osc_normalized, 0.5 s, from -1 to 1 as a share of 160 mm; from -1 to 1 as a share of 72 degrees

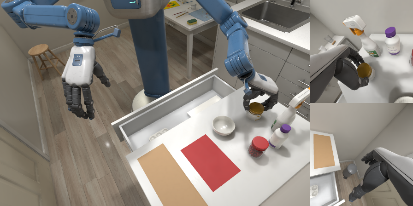R 807 95 470, 0 0 -100, 100 0 0, 136, tips 21 -15 175, 30 148 177, 6 149 178, -18 150 173, -40 147 146. L 568 726 247, 1 1 -100, 26 -97 -1, 54, tips 21 -28 176, 34 -105 178, 8 -102 177, -14 -58 82, -31 -59 74. Camera 1196 475 945, -62 -25 -74, -24 96 -12

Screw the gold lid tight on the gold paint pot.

[-0.001, -0.001, 0.000, 0.000, 0.000, 0.000, -1.00, 0.000, 0.000, 0.000, 0.000, 0.000, 0.000, 0.000, 0.000, 0.000, 0.000, 0.000, 0.000, 0.000, 0.000, 0.000, -0.035, -0.018, -0.005, 0.001, 0.002, -0.255, 0.42, 0.000, 0.000, 0.000, 0.000, 0.000, 0.000, 0.000, 0.000, 0.000, -0.002, -0.017, -0.010, -0.003, -0.004, -0.010]
